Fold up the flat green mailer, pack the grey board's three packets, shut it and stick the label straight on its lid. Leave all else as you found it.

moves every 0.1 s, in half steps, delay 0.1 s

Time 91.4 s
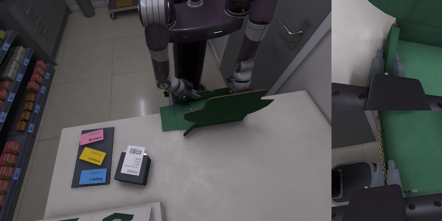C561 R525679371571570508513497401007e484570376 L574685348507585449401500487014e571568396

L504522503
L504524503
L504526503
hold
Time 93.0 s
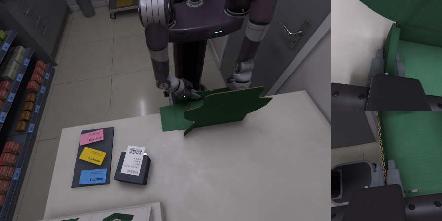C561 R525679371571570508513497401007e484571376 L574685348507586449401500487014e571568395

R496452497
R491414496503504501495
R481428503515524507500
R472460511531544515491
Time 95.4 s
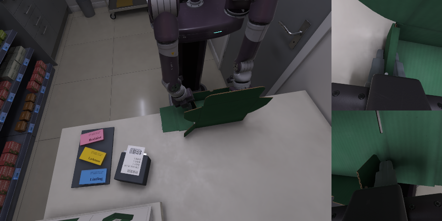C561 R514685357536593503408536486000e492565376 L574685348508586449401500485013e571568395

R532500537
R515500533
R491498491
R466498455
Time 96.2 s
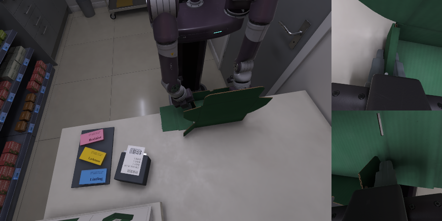C561 R512684356537593501408537486000e489564376 L574685348507586449401501487013e571568395

R467486493
R490494499497502499500
R503500501
hold
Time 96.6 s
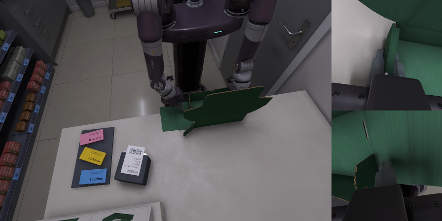C561 R504682355543590494410542486000e480563377 L574685348507586449401501487013e571568395

R503500501500500500500
hold
R488500474497502495500
R469502426490506485500
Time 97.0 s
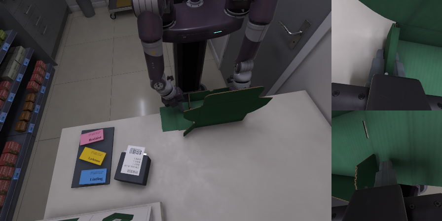C561 R504682354543590493410542487000e480563377 L574685348507586449401500487013e571568395

R456502390486508478500
R454502379485510476500 L503518501
R471500379489508483500
R498496376493504492500
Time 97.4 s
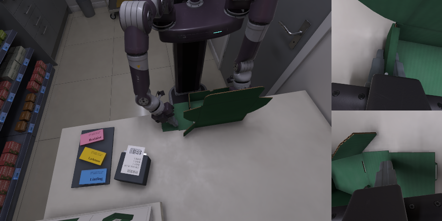C561 R495683331556581483417554488000e470573373 L574685348507586449401501487013e571568395

R537496393496502497500
R579502420497502495500
R577504469499502494500
R535502531498502496500
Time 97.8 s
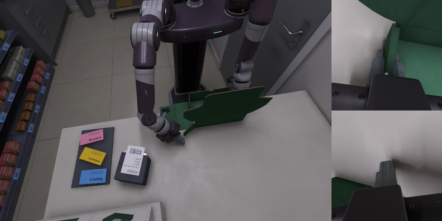C561 R505684311559579482419557487000e474587369 L574685348507586449401501487013e571568395

R500500562
R489500563
R491500567
R497502582
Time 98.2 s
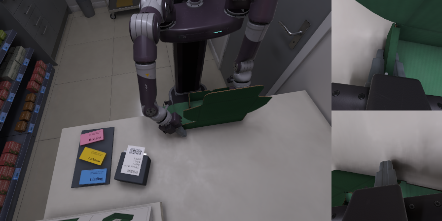C561 R505684323559578480420558488000e475581370 L574685348507586449401501487013e571568395

R518502583502498508500
R548502576505496522500
R566500555498498530500
R568500529484504529500
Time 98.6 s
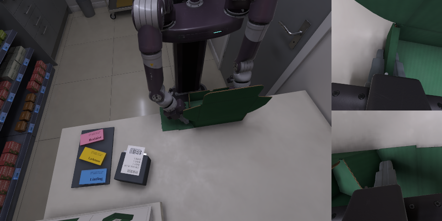C561 R509684338553582481415552488000e480572373 L573685348507586449401501487013e571568395

R561500512478508526500
R556500494482508517500
R554498477489504504500
R543498465495502498500
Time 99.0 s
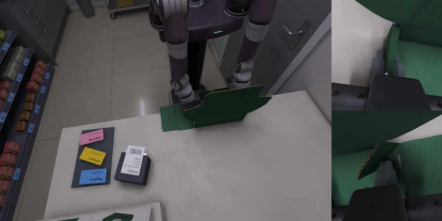C561 R523684340536587467407533486000e498567378 L574685348507586449401500486013e571568395

R521498472
R485498510
R456498536501498497500
R441500530513494491500
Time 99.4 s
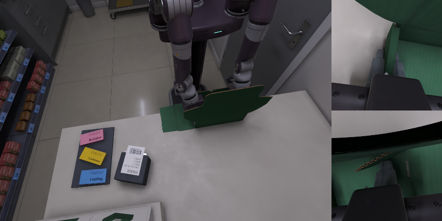C561 R524684339536587466407534486000e500568378 L574685348508586449401500486013e571568395

R439500508526490486500
R436496499524492489500
R433486493511498499500
R443482520494502501500
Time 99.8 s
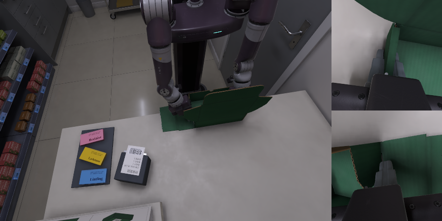C561 R512684341544587480410542487000e486567375 L574685348508586449401501486013e571568395

R457486567483506502500
R461490596479510503500
R462492605479510503500
R462510598476510502500
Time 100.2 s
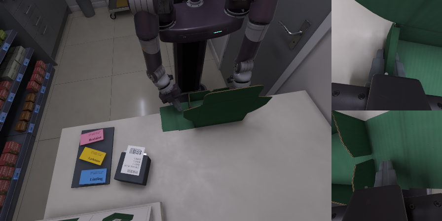C561 R500680356542584467409540486000e477562379 L574685348507586449401501487013e571568395

R463536591474510503500
R474536564481508503500
R489516526492504502500
R500504504
